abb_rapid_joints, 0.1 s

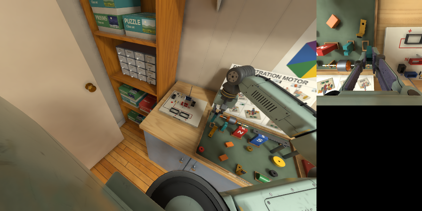R joints 58 97 -81 105 99 -96 49, 709 -39 98, 1 0 -100, 1 100 0, 13. Torso joints 609. Base. Camera 225 41 560, 59 36 -72, 52 -85 0
MoveAbsJ [57.8,97.1,-81.2,105.2,99.1,-96.2,49.0], vmax, fine, tool0;
g_MoveTo 13.1;
Set_torso [609.3];
Set_base [0.0,0.0,0.0];

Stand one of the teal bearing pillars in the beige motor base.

MoveAbsJ [50.4,101.6,-78.9,99.8,103.3,-98.6,52.0], vmax, fine, tool0;
g_MoveTo 6.6;
Set_base [0.1,0.0,0.0];
